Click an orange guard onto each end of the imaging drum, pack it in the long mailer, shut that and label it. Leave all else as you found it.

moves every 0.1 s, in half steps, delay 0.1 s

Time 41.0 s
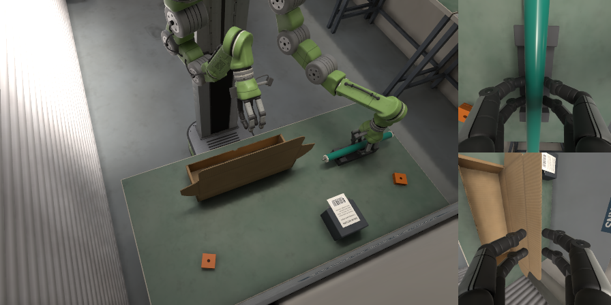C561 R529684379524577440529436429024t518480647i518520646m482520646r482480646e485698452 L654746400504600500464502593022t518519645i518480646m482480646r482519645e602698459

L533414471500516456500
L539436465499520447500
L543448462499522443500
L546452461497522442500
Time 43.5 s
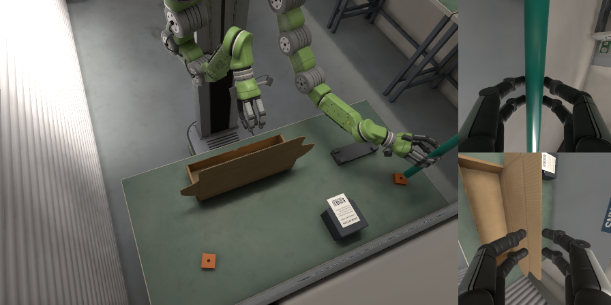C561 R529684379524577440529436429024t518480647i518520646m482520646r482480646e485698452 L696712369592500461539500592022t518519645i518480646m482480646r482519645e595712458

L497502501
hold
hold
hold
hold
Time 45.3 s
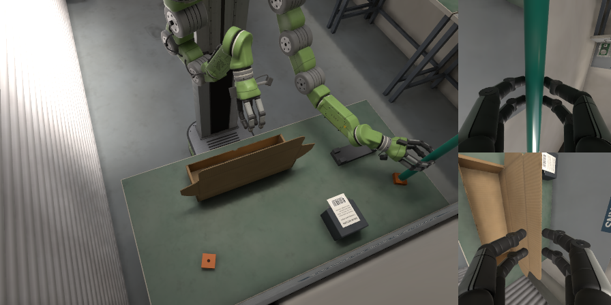C561 R529684379524577440529436429024t518480647i518520646m482520646r482480646e485698452 L695719368592500461539500592022t518519645i518480646m482481646r482519645e595712457

L497532501505500504500
L498542504
L498550504505500504500
L501554503507500505500
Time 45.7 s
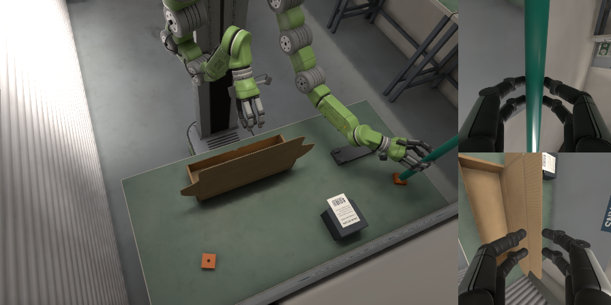C561 R528683380525576440529435429024t518480647i518520646m482520646r482480646e485698452 L695719368592500461539500592022t518519645i518480646m482480646r482519645e596711456

L501558503
L501558503
L499558502508502508500
hold
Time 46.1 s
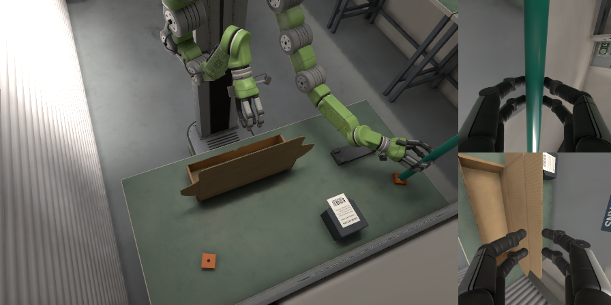C561 R528683380525576440529435429024t518480647i518520646m482520646r482480646e485698452 L695719368592500462538499592022t518519645i518480646m482481646r482519645e596711456

hold
hold
L499532502507500505500
L499504502505500504500
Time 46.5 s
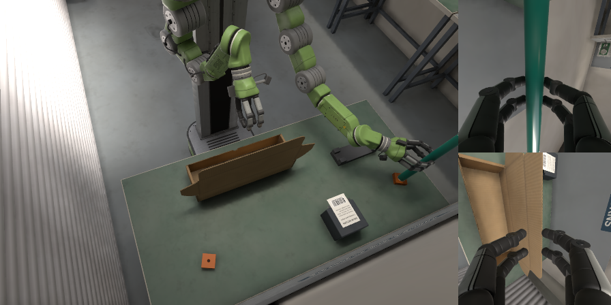C561 R528683380525576440529435429024t518480647i518520646m482520646r482480646e485698452 L695719368592500461539499592022t518519645i518480646m482481646r482519645e596711456

L496460500506500501500
L487418499511500494500
L469398495528500486500
L450416495546500481500
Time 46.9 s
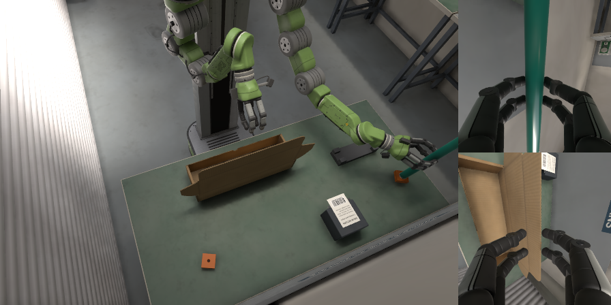C561 R530684378524577441529436429024t518480647i518520646m482520646r482480646e485698452 L695712367592502461539495592022t518519645i518480646m482481646r482519645e594712457

L440436491553500480500
L443452486555500479500
L446462483557500479500
L448464484557500479500
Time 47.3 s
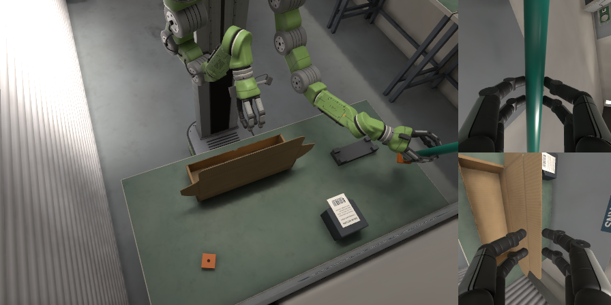C561 R529683380524576440529435429024t518480647i518520646m482520646r482480646e485698452 L683697365592504462536456583022t518519645i518480646m482481646r482519645e590710456

L449460486557500479500
L447458487555500480500
L444458488555500480500
L444460488557500479500
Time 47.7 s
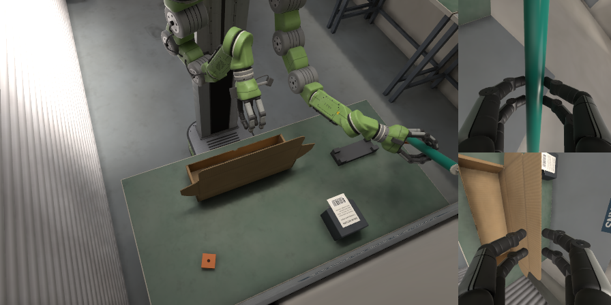C561 R529684379524577440529436429024t518480647i518520646m482520646r482480646e485698452 L673690361593506464527422556022t518519645i518480646m482481646r482519645e585707453

L445462487557500479500
L447462486555500480500
L447460486555500480500
L447460486555500480500
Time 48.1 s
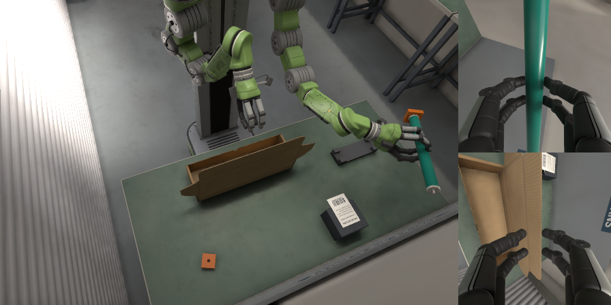C561 R529684379524577440529436429024t518480647i518520646m482520646r482480646e485698452 L661682358594507467514403517022t518519645i518480646m482480646r482519645e580703449

L447460487557500479500
L447460487557500479500e476478474
L445460487555500480500
L447464487555500480500
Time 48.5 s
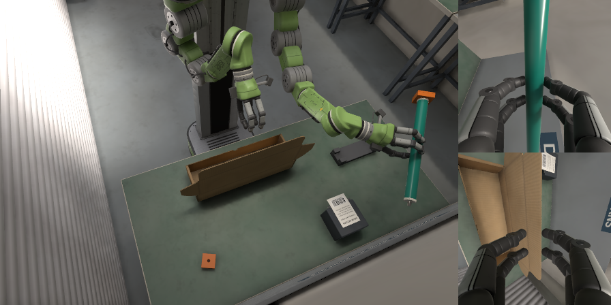C561 R529684379524577440529436429024t518480647i518520646m482520646r482480646e485698452 L650673355595507470499403475022t518519645i518480646m482481646r482519645e575698444

L452464490550500481500
L458468490544500484500
L464474493536500488500
L474480495526500490500
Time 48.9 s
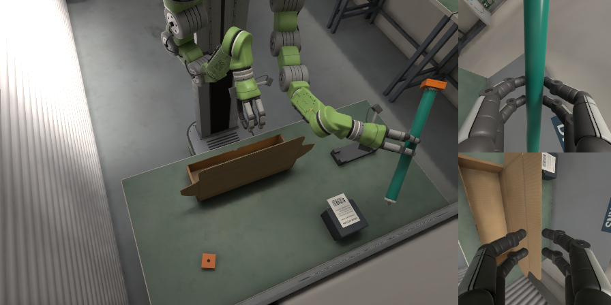C561 R529684379524577440529436429024t518480647i518520646m482520646r482480646e485698452 L638666351596505473487423438022t518519645i518480646m482480646r482519645e569691439

L486490498513500495500
hold
L501498503500500500500
hold
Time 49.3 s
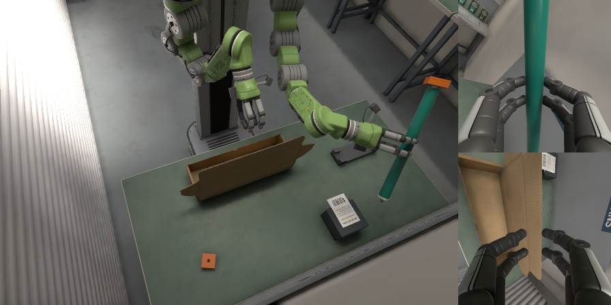C561 R529684379524577440529436429024t518480647i518520646m482520646r482480646e485698452 L635664350596505474485429431022t518519645i518480646m482481646r482519645e569690438

L500498504500500500500
hold
B501498499
B501492496
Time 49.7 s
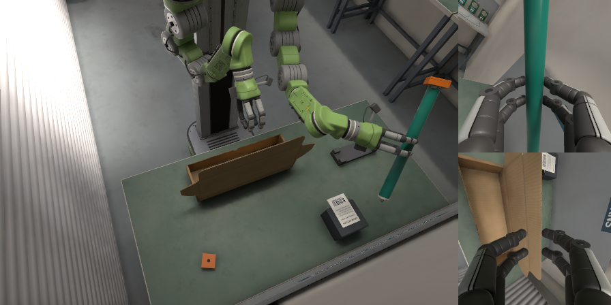C561 R529684379524577440529436429024t518480647i518520646m482520646r482480646e485698452 L636664350596505474485429431022t518519645i518480646m482481646r482519645e569690438

B503484492
B504475488
B505467483
B506460480
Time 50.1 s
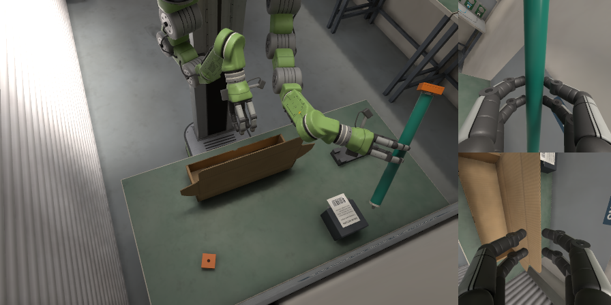C561 R516684373522577439527436428024t518480647i518520646m482520646r482480646e474698448 L622664341595505470482429432022t518519645i518480646m482481646r482519645e557690431

B507453477
B508448474
B508444471
B509441470
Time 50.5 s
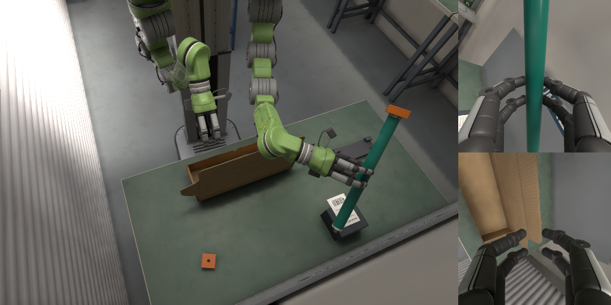C561 R486684362517577438521436426024t518480647i518520646m482520646r482480646e450698440 L589664321593505463477429433022t518519645i518480646m482481646r482519645e532690416

B509438469
B509437469
B508437468
B508439469
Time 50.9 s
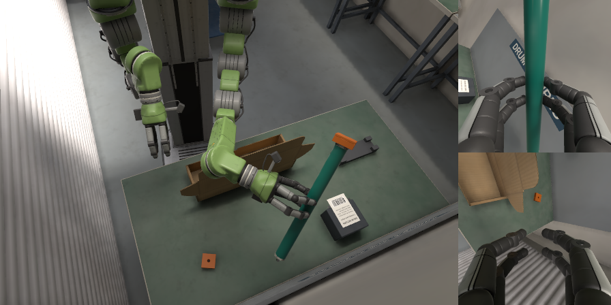C561 R453684352512577437515436425024t518480647i518520646m482520646r482480646e428698434 L552664303589505455472429435022t518519645i518480646m482481646r482519645e508690405

B508442471
B508446473
B508450475
B507456478
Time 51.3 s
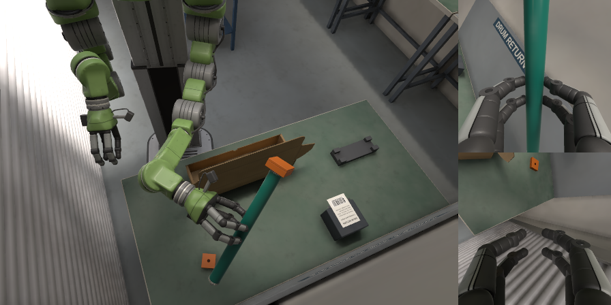C561 R413684345506577436507436424024t518480647i518520646m482520646r482480646e393698428 L507664287585505447465429439022t518519645i518480646m482481646r482519645e469690391

B506463481
B504471485
B503479489
B502487494
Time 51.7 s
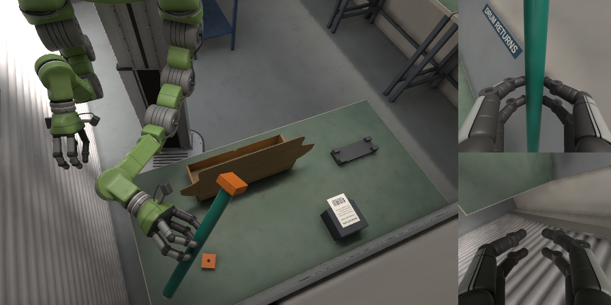C561 R394684343504577436503436423024t518480647i518520646m482520646r482480646e378698427 L485664280582505443462429440022t518519645i518480646m482481646r482519645e452690386

hold
hold
hold
hold
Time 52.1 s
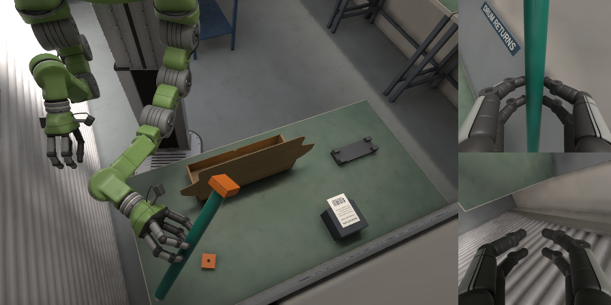C561 R394684343503577436503436424024t518480647i518520646m482520646r482480646e377698427 L485664280582505443462429440022t518519645i518480646m482481646r482519645e451690385

hold
L497500503501500498500
L499516506510500493500
L508538508520500485500
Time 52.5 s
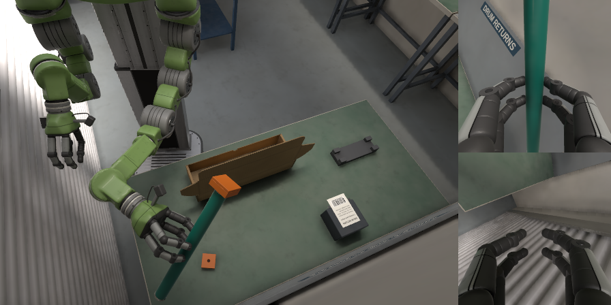C561 R393684343503577436503436424024t518480647i518520646m482520646r482480646e377698427 L484665280582505443462430440022t518519645i518480646m482481646r482519645e451690385

L513558510528500475500
L517574512535500470500
L517582512541502468500
L514582513541502468500
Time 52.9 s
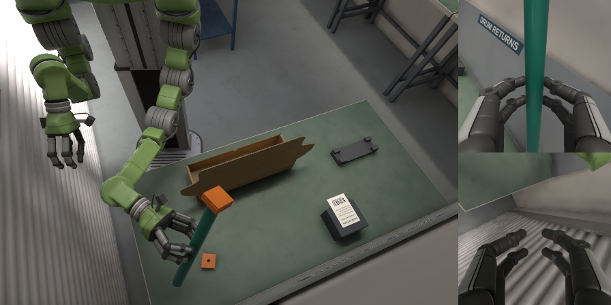C561 R393684343503577436503436424024t518480647i518520646m482520646r482480646e377698427 L487679282582503443451454426022t518519645i518480646m482481646r482519645e452696389

L512582512538500469500
L512582512538500469500
L510580511531500474500
L508574508523500482500
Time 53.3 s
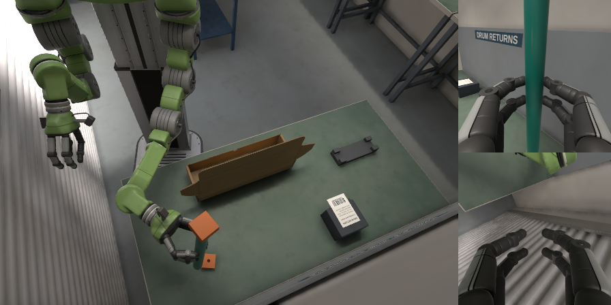C561 R393684343503577436503436424024t518480647i518520646m482520646r482480646e377698427 L490697284582500443444490418022t518519645i518480646m482481646r482519645e455704394

L504560506513500490500
L503544503
L501522503
hold
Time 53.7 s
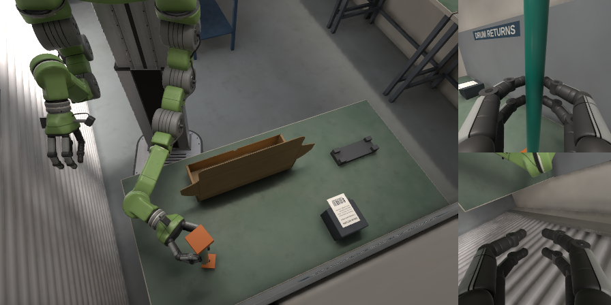C561 R393684343503577436503436424024t518480647i518520646m482520646r482480646e377698427 L490709284582500443443500418022t518519645i518480646m482481646r482519645e455707395

hold
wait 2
L503498503
hold
hold
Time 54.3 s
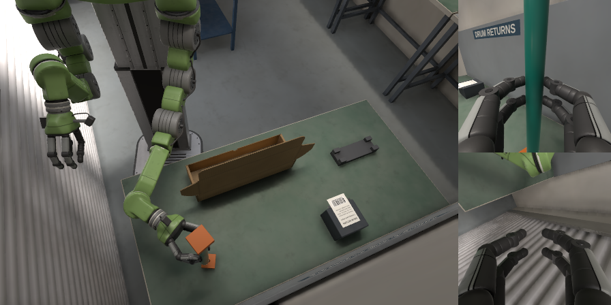C561 R393684343503577436503436424024t518480647i518520646m482520646r482480646e377698427 L491710284582500443443500418022t518519645i518480646m482481646r482519645e456707395

L500496504
hold
L503498503e501486498
L513512506e505492502
L520526509
